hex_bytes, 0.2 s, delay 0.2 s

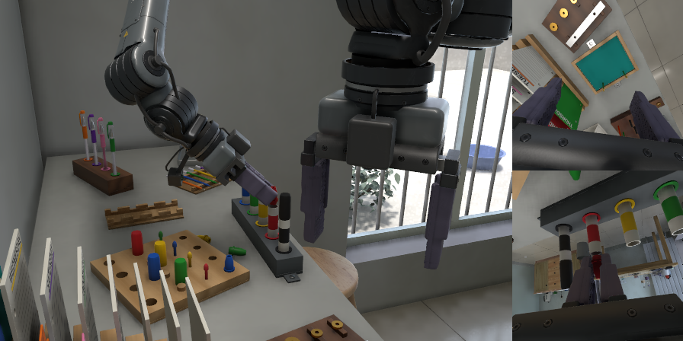R 20 326 784, 74 68 5, -7 0 100, 13. L 102 203 390, 0 100 0, 90 0 -43, 94. Base. Camera 442, 0 34 94, 100 -1 0

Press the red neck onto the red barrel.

8237FF82B7FF81B800FFF800800800800800800000800800800
